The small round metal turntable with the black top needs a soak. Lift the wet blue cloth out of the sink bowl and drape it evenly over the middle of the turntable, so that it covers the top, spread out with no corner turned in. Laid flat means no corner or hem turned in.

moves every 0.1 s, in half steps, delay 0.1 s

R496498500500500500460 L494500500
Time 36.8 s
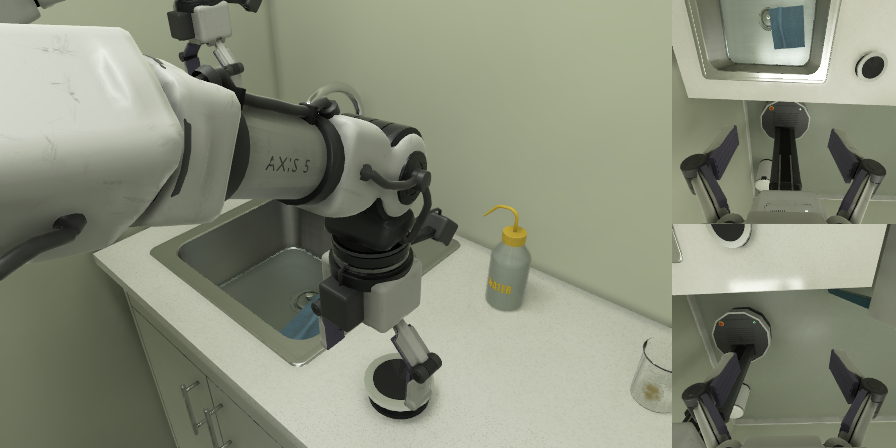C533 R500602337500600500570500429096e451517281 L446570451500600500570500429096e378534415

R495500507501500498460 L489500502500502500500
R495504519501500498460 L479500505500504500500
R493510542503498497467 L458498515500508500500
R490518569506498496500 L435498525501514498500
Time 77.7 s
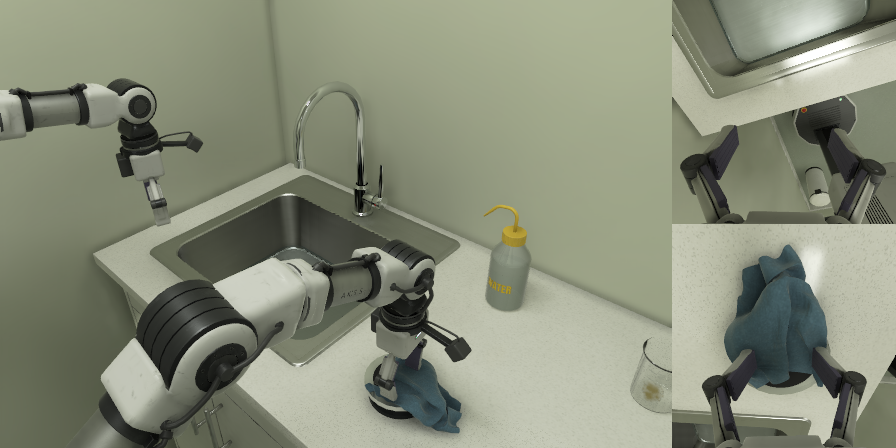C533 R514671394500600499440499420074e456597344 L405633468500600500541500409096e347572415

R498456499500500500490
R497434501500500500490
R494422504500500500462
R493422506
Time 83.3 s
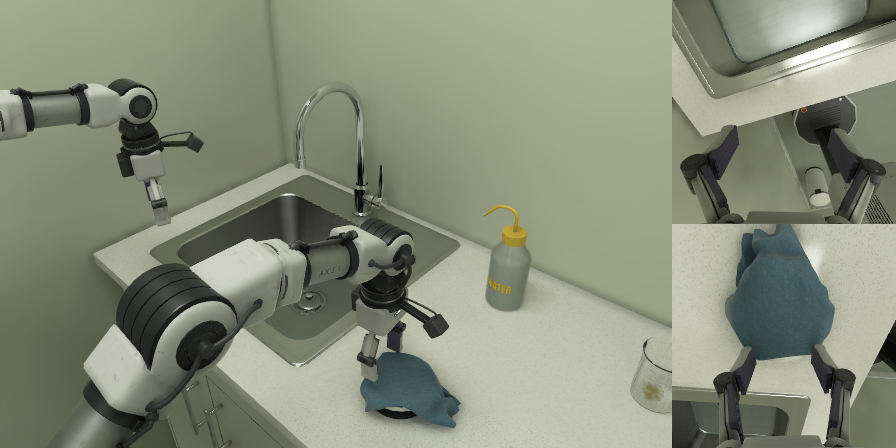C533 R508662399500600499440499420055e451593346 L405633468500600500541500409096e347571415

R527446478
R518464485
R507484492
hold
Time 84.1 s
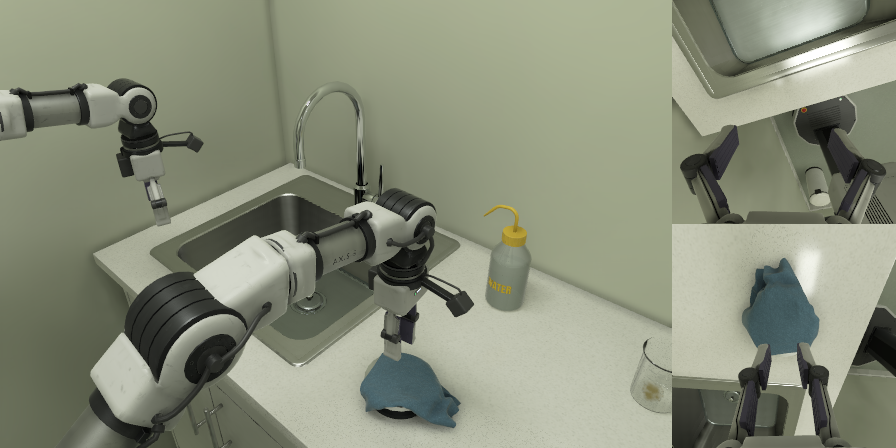C533 R513652395499600498440498420030e453595345 L405633468500600500541500409096e347572415

R499506497500500500526
R502518494
R508538490
R512554490
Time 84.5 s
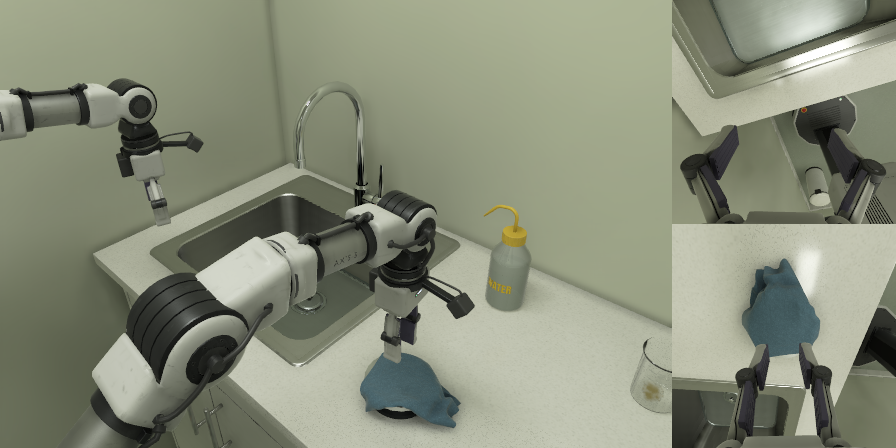C533 R514654395499600498440498420054e454595344 L405633468500600500541500409096e347572415

R510562489
R507560492
R501546496
R498532499
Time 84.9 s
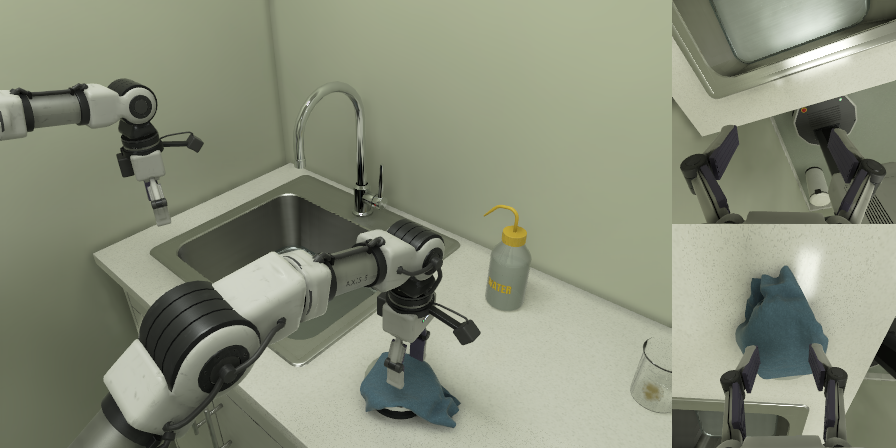C533 R516666393499600498440498420056e457598344 L406633468500600500541500409096e347572415

R496520499
R496514499
R496508499
hold
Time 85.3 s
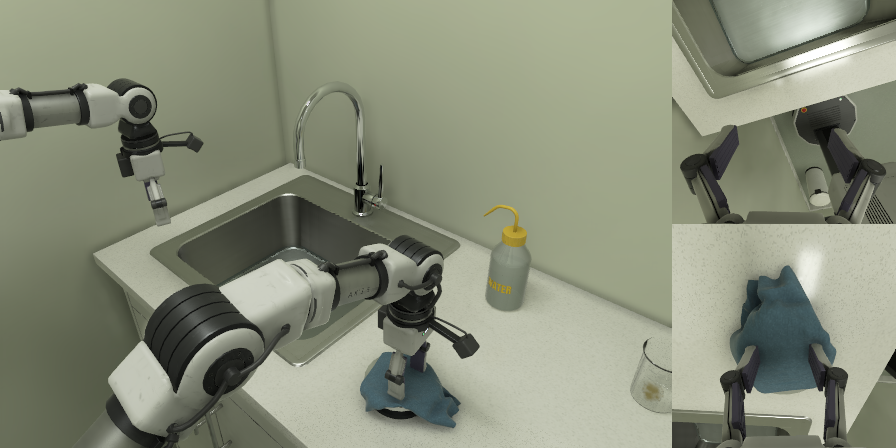C533 R516669394500600499440499420056e457598344 L405633468500600500541500409096e347571415

hold
hold
R493504502
R485504505
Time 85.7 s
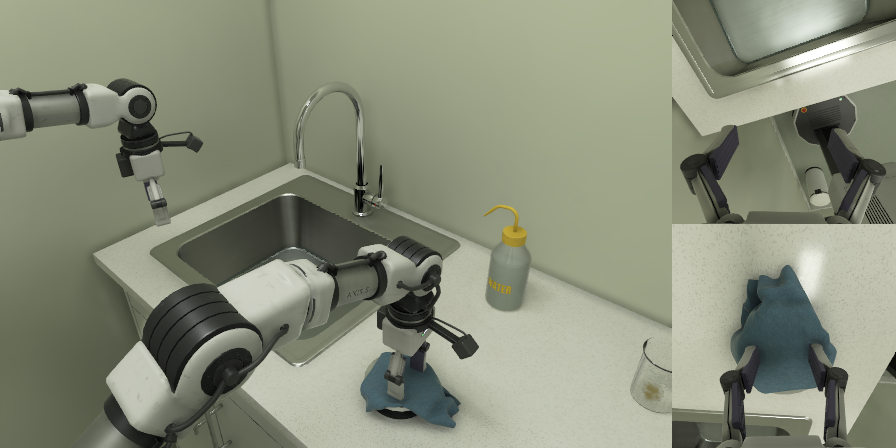C533 R516670394500600499440499420056e457598344 L405633468500600500541500409096e347572415

R476502513
R468502518
R465502519
R468502516
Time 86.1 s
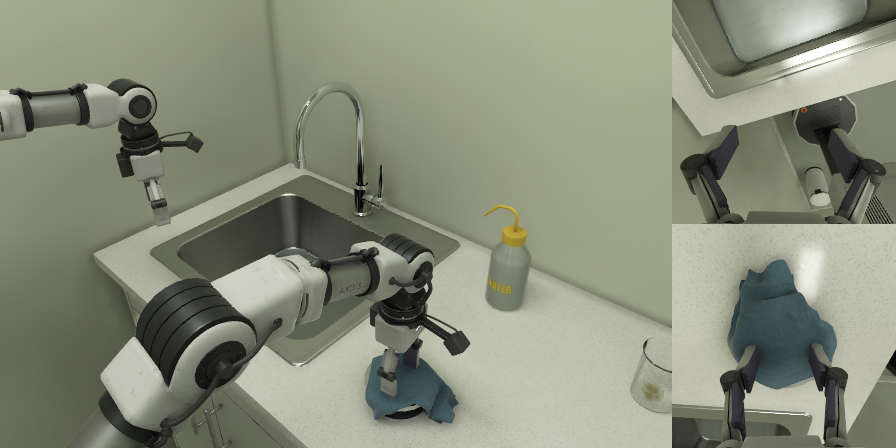C533 R512670396500600499440499420056e454596346 L405633468500600500541500409096e347572415

R477502511
hold
hold
hold
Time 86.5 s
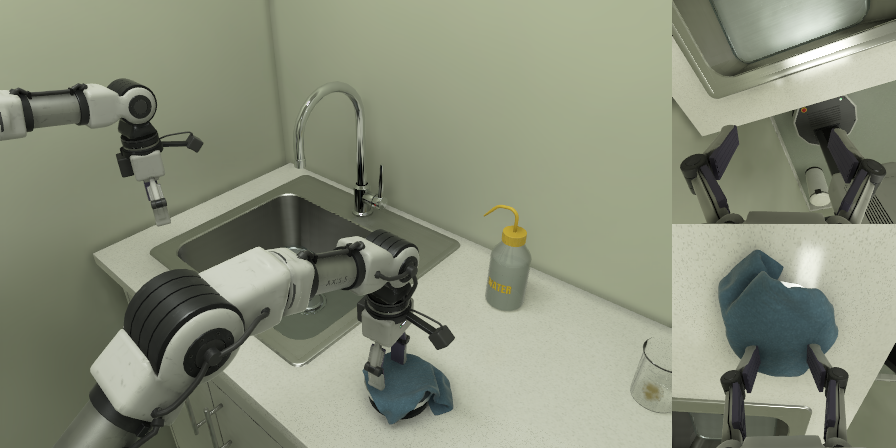C533 R509670398500600499440499420056e452595347 L405633468500600500541500409096e347572415

hold
hold
hold
hold
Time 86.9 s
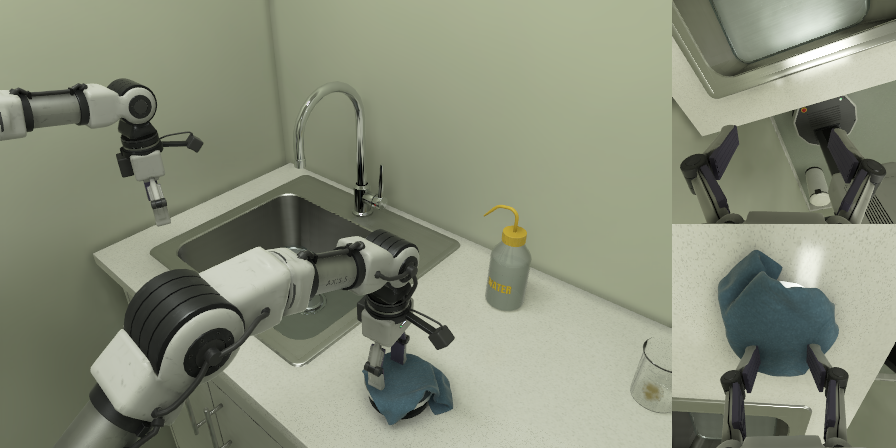C533 R509670398500600499440499420056e452595347 L405633468500600500541500409096e347572415

hold
R498490499500500500539
R496478499
R501456498
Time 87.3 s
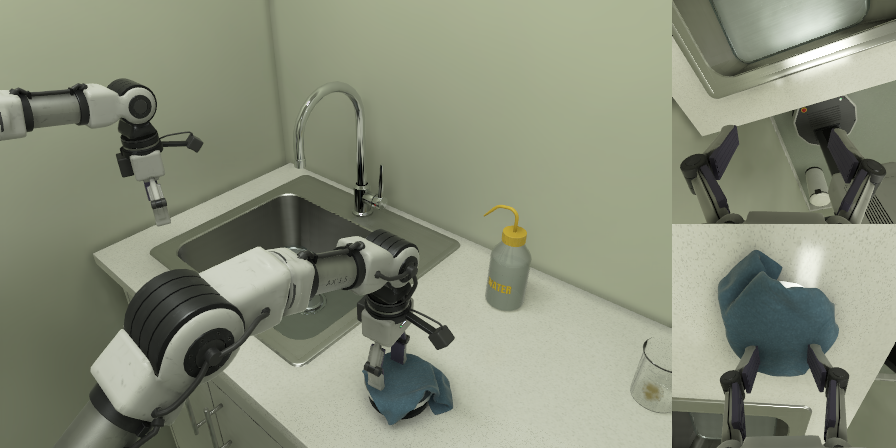C533 R509669398500600499440499420071e452595347 L405633468500600500541500409096e347572415

R505438493
R515428488
R519430484
R518448485
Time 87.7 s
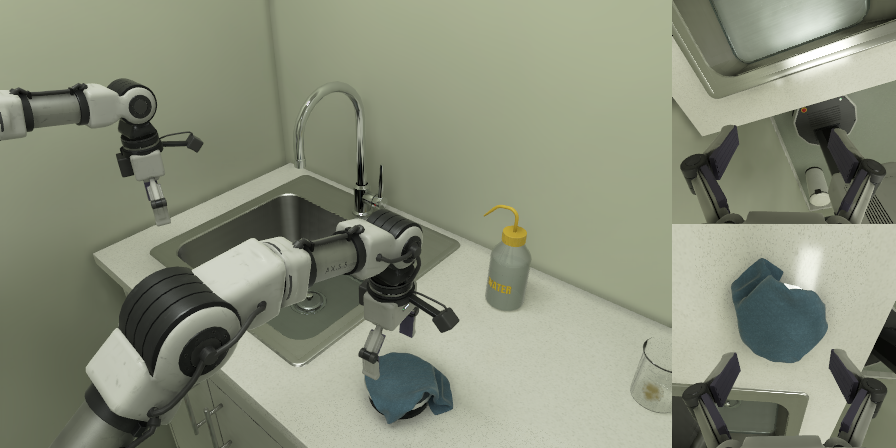C533 R511657397500600499440499420095e452594345 L405633468500600500541500409096e347572415

R512466490
hold
R499494497
hold
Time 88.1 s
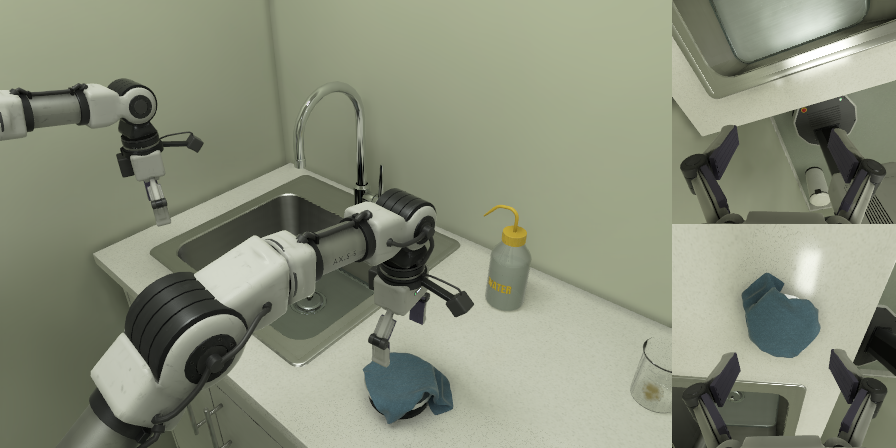C533 R513652396500600499440499420095e453594345 L405633468500600500541500409096e347572415

hold
R498500499500496500460
R498502499500490500460
R496508499500478500460
